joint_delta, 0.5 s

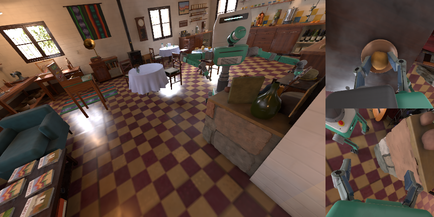R joints 114 68 59 126 107 52 -57, 408 -258 477, 8 48 -87, 96 21 21, 116. L joints 122 129 59 84 74 75 -147, 127 834 299, 15 6 -99, 94 -30 13, 40. Torso joints 164. Base. Camera 1890 -418 1136, -75 -29 -60, -25 96 -15

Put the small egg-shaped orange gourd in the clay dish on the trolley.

L491501515508503510502515 B500500500
